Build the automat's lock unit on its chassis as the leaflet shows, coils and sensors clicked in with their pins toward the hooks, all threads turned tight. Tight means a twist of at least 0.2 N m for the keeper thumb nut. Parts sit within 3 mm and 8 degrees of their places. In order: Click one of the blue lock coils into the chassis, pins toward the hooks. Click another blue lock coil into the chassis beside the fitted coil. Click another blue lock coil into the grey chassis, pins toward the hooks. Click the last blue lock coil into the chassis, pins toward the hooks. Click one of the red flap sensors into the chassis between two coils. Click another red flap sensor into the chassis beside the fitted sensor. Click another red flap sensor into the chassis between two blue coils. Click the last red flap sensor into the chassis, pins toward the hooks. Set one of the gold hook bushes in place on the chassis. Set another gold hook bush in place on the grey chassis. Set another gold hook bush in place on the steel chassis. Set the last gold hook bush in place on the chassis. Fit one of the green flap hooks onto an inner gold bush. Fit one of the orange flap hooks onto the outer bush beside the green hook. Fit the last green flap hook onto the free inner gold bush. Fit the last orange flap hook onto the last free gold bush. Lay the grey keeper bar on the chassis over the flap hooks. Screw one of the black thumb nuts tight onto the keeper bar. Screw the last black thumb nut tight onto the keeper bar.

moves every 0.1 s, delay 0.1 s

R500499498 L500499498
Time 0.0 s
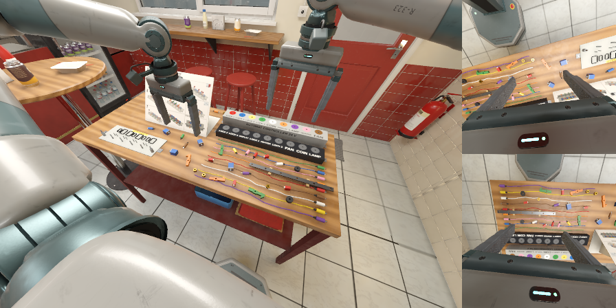C548 R546568354500600500412500547128e605513294 L456589360500600500412500547128e381502325

B500502500
B500506501
L500499499 B500512501
B500519502
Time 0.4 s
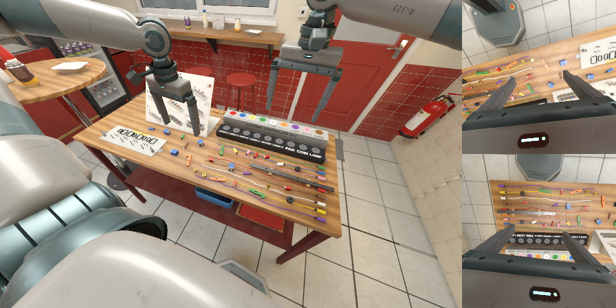C548 R546568354500600500412500547128e604513294 L455588361500600500412500547128e380502326

B500525503
B500531503
B499537504
B499543504
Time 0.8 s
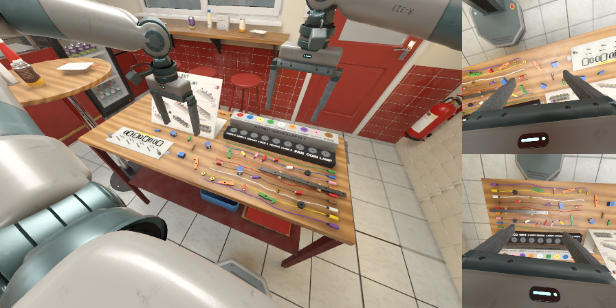C548 R546568354500600500412500547128e604513294 L455589361500600500412500547128e380502326

B499547505
B500552505
B499556506
B499560506
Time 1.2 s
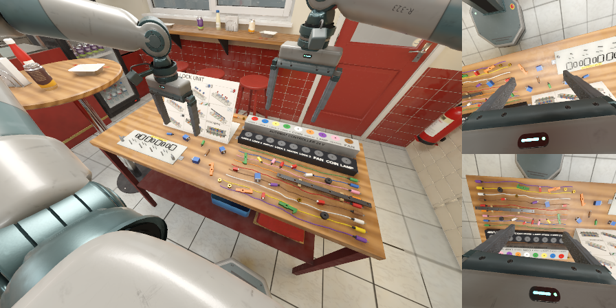C548 R546568354500600500412500547128e604513294 L455589361500600500412500547128e380502326

B499563507
B500566507
B499568507
R501499499 B499569507
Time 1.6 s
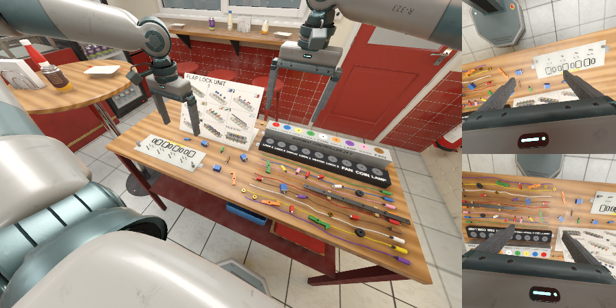C548 R546568354500600500412500547128e605513294 L455589361500600500412500547128e380502325

B499570507
B499571507
B499571507
B499571508
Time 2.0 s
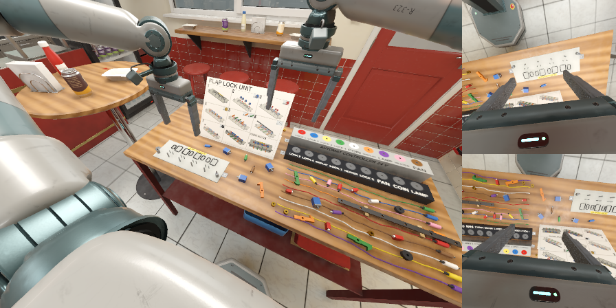C548 R546568354500600500412500547128e605513294 L456589360500600500412500547128e380502325

B499569508
B499567507
B499564506
B499562506
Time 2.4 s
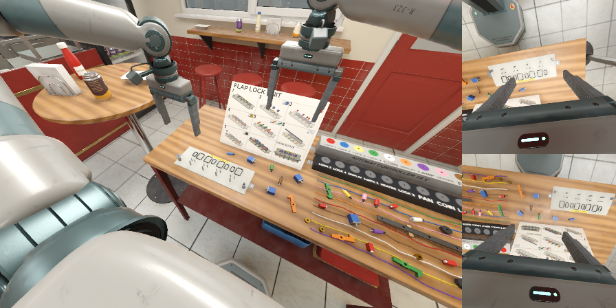C548 R546568354500600500412500547128e606513293 L456589360500600500412500547128e381502325

B499558506
B499554506
B500549506
B500545505
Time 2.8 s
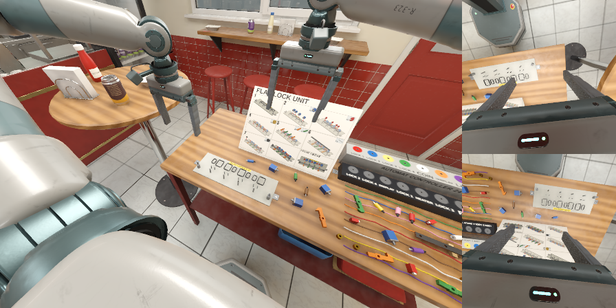C548 R546568354500600500412500547128e608513292 L456589360500600500412500547128e384501324

B500540504
B499534503
B499528503
B500522502
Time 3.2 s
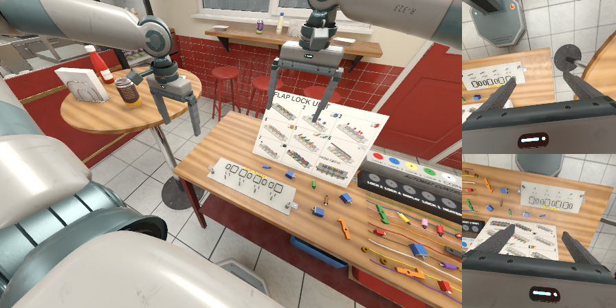C548 R547568354500600500412500547128e606513293 L456589360500600500412500547128e381501325

B500516502
B500509501
hold
hold
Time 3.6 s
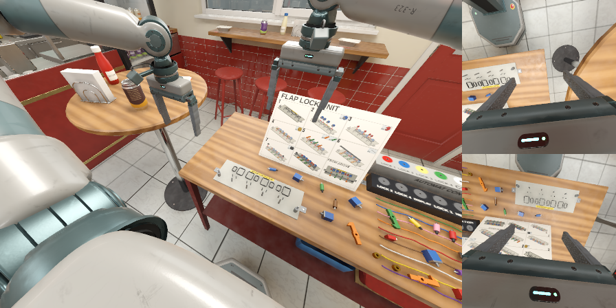C548 R547568354500600500412500547128e606513293 L456589360500600500412500547128e382501325

R504507496500506500460
R507516495500514500460
R512532494500527500460
R518544492500538500460
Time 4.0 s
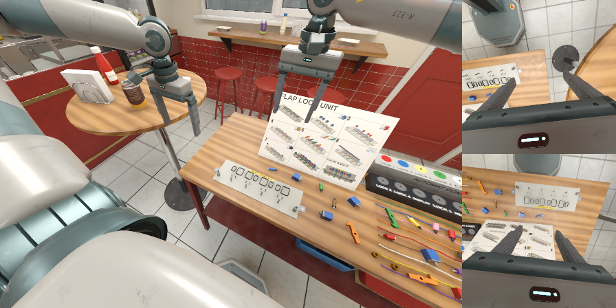C548 R548574353500600500421500561067e608514293 L456589361500600500412500547128e381502325

R524554489500547500460
R527559487501551500486
R528561486501553500500e527524490
R527563486500554500500e525524490
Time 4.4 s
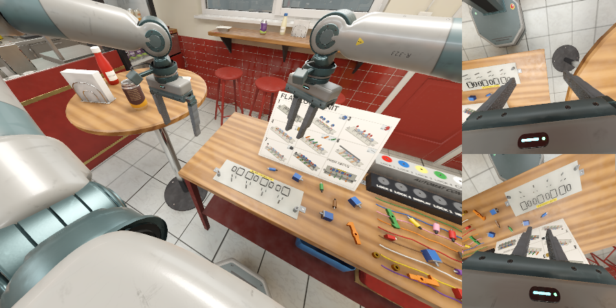C548 R557593350500600500465500594038e616521290 L456589360500600500412500547128e380502325

R526562487500554501500e523524490
R527563487500554501500
R527563487500554500500
R527563487500554500500
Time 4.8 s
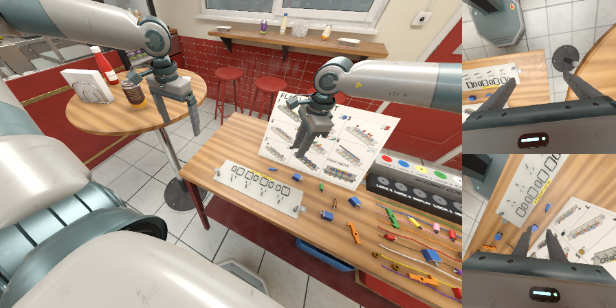C548 R564610347500600500516500599038e624529287 L456588361500600500412500547128e380502325

R524560488500549500500
R520556489501541500500
R514544492501528500500
R508532495501516500500
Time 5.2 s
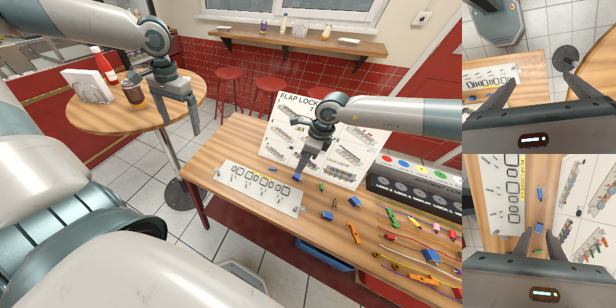C548 R571628344500600500560500580038e628538285 L455588361500600500412500547128e380502325

R503519498
R501511498
hold
hold
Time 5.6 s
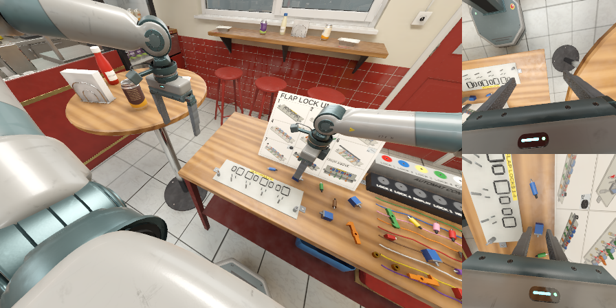C548 R572634343500600500564500577038e629541285 L455588361500600500412500547128e380502325

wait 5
R500498498
hold
hold
hold
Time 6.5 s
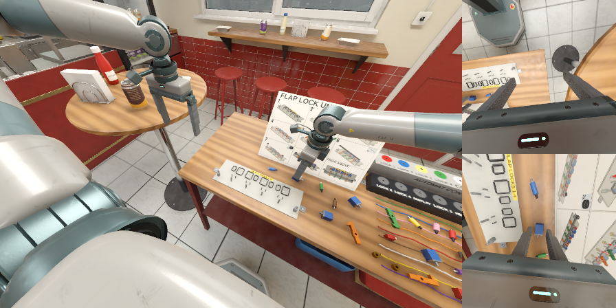C548 R571634343500600500564500577038e629541285 L456588361500600500412500547128e380502325

hold
R501507498500499500500
R501514497e498508503
R501518497e498509503
R501517498500499500500
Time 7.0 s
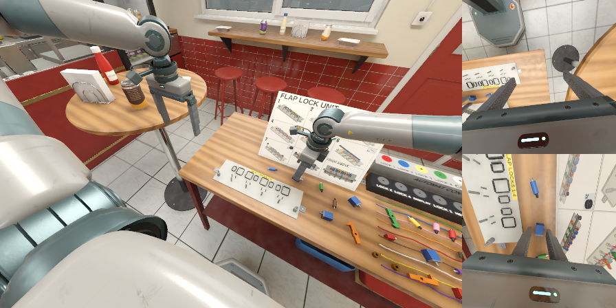C548 R572637343500600500564500577038e629543285 L456589361500600500412500547128e380502325

R501512499
R501508499
hold
hold
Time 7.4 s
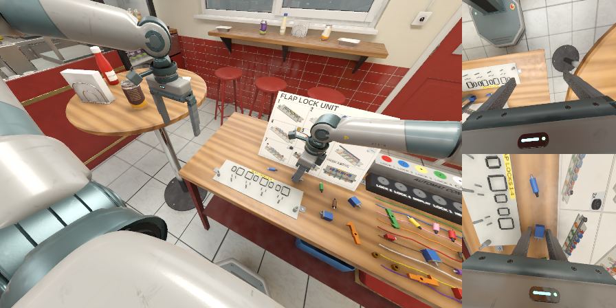C548 R572641343500600500563500578038e629545286 L456589361500600500412500547128e380502325

hold
R500499498500500500462
hold
hold
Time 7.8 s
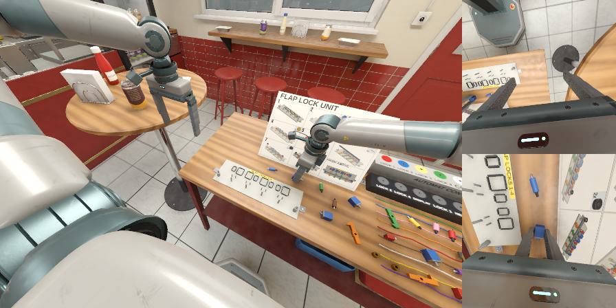C548 R572641343500600500563500578023e629545286 L456589361500600500412500547128e380502325

hold
R500499499
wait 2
R500489499
R499479499500501500500
R489464500500507500500
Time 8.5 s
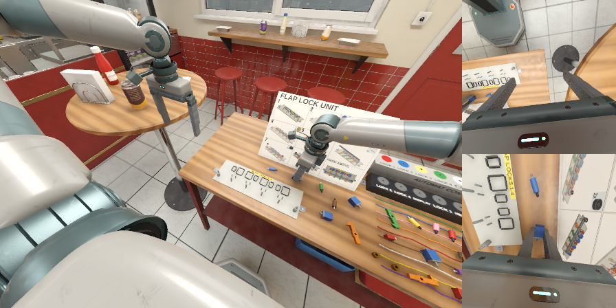C548 R571638343500600500564500577023e628544285 L455589361500600500412500547128e380502325

R476458502500516500500
R456464505500528500500
R439476507500539500500
R427488508500546500500e447489537
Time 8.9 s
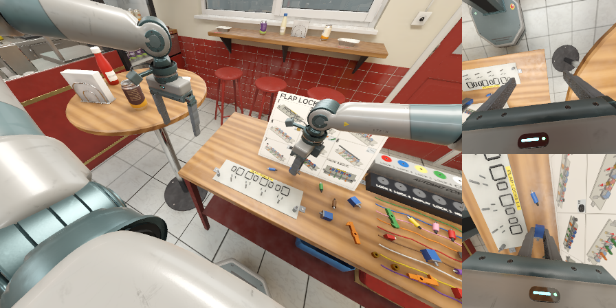C548 R558627345500600500584500554023e622537290 L455589361500600500412500547128e380502326

R422495509500550500500e441492538
R421498509501551500500e438494536
R421499509501551501500e436496533
R421501509501551501500e434499530
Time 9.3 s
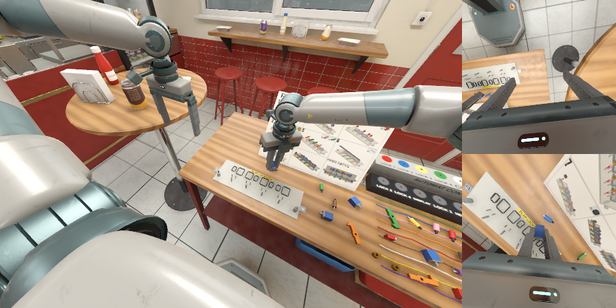C548 R536627347501600500600500509023e603534301 L456589360500600500412500547128e381502325

R423504509501550501500
R435512508500542500500
R450520505500532500500
R471523503500520501500
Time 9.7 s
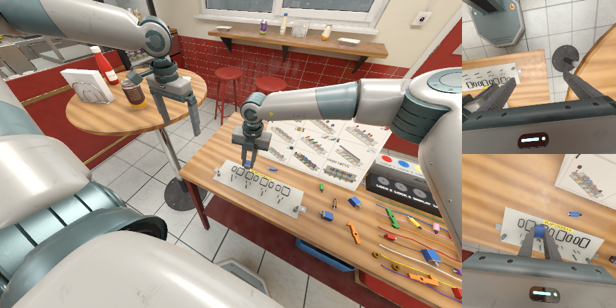C548 R514630350500600499592499462023e584535309 L456589360500600500412500547128e381501325

R486520501
R496514499501504501500
R499509498
hold
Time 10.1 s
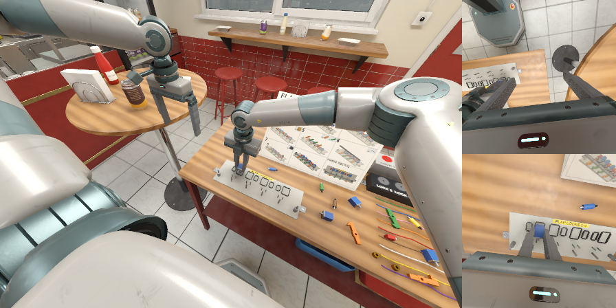C548 R511636350499600500589500453023e580539310 L456589360500600500412500547128e381501325

hold
hold
hold
hold
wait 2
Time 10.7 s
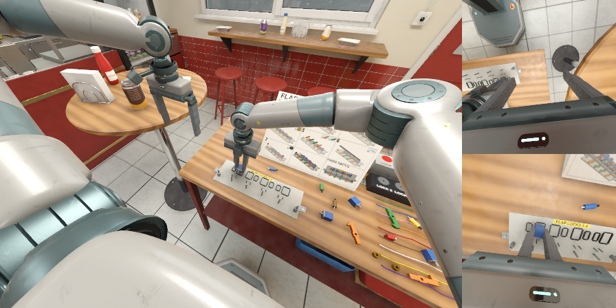C548 R511636350499600500589500454023e580540310 L456589360500600500412500547128e381501325

hold
R502501499
R503502498501501499500
R503504498
R502505498
R500505498500500500500
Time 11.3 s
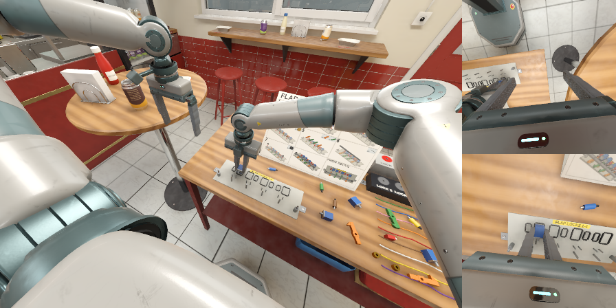C548 R511638350500600501588500453023e580540310 L456589360500600500412500547128e381501325

R500506499
R500508499
R501511499
R501513499
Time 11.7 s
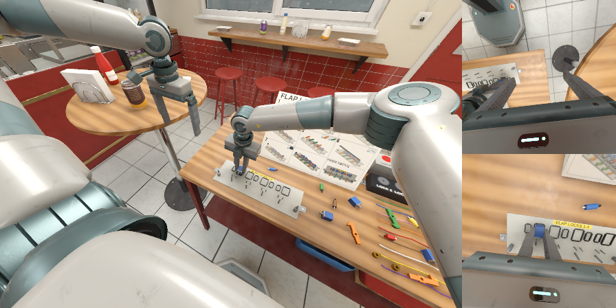C548 R511639351500600500588500453023e580541310 L456589361500600500412500547128e381502326

R501516499
R501517499
hold
hold
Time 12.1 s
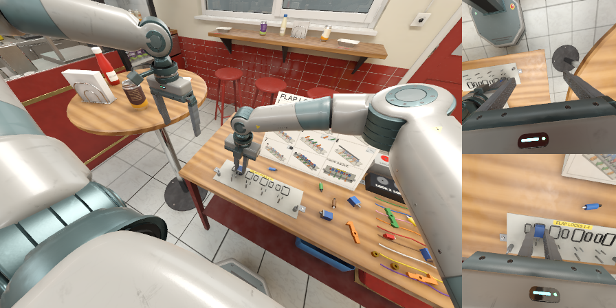C548 R511640352500600501588500453023e580542312 L456589361500600500412500547128e381502327

hold
R501508499
R501501498500500500510
R501499498500500500508
hold
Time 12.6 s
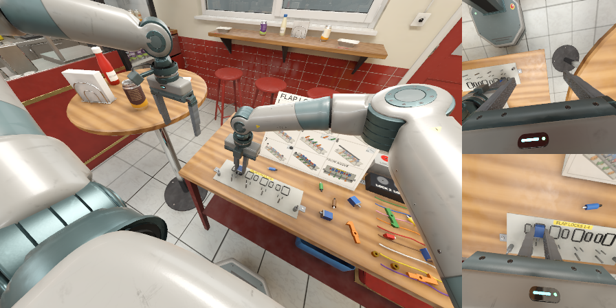C548 R511640351500600500588500453033e580542311 L456589361500600500412500547128e381502326

hold
R500496498501500500500
R500497498
hold
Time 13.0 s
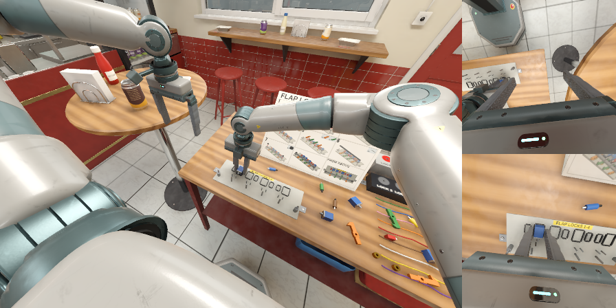C548 R511639350500600501588500453031e580541310 L456588360500600500412500547128e381501325

hold
R501489499500500500507
R504479497500499500500
R520471492500496500500
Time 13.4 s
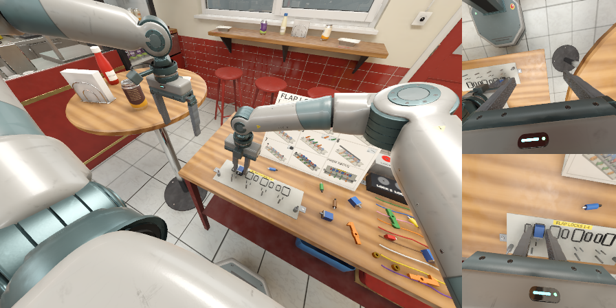C548 R511637350500600501588500453038e581540310 L456589360500600500412500547128e381501325

R539470485500491500500
R560477480500487500500
R572486476500484500500
R579494473500483500500
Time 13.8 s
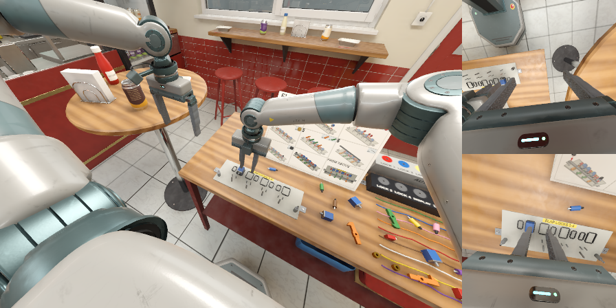C548 R526629346500600501593500464038e596533304 L456589360500600500412500547128e381501325

R580497472499482500500e567493464
R581498472499482500500e565494460
R581498472499482499500e563495456
R581499471499482499500
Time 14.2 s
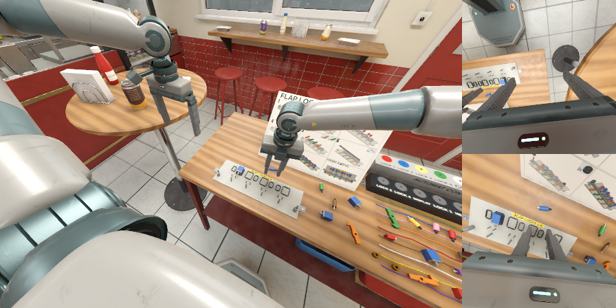C548 R552629338500600501599501483038e618531292 L456589360500600500412500547128e380502325

R581499471500482499500
R582499471500482500500
R582499472500482500500
R581499472499482500500e547503442
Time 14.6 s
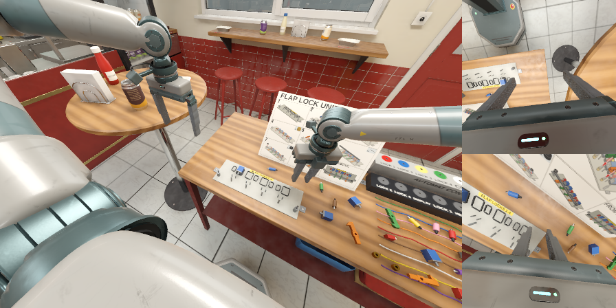C548 R574628331500600501600500500038e637532275 L456589361500600500412500547128e380502325

R581499472499482499500e541503443
R581499472499482499500e537503442
R580499472500483499500e533505442
R572503475500484499500e528507447
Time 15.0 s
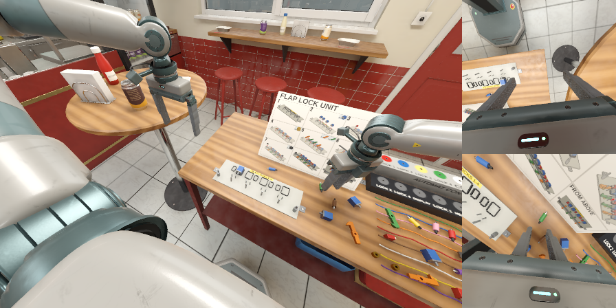C548 R600628323500600500598500520038e650533256 L455589361500600500412500547128e380502326

R560508478500487499500e520511460
R540512485500491500500e512511476
R522514492
R509512497
